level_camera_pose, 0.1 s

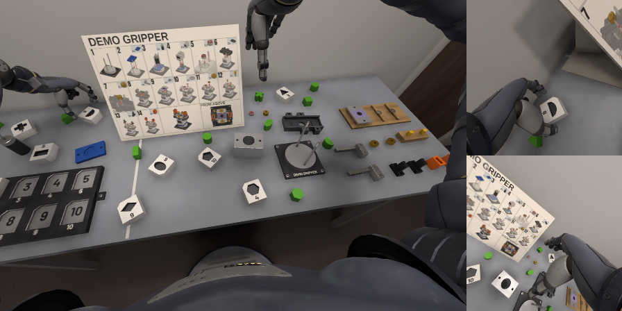R 49 218 387, 0 100 0, -15 0 99, 96, tips 15 -12 123, 21 106 124, 4 106 125, -13 107 122, -28 104 102. L -518 449 491, 0 100 -1, -32 -1 -95, 72, tips 15 -3 125, 23 -90 125, 6 -90 125, -10 -40 66, -21 -39 60. Base. Camera 503, 0 84 55, 100 0 0
R512554347500600500485500599096t500500500i500500500m500500500r500500500l500500500 L371612373500600499468499405072t500500500i500500500m500500500r500500500l500500500 B500500500

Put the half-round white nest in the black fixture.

L371613373500600500467500405072
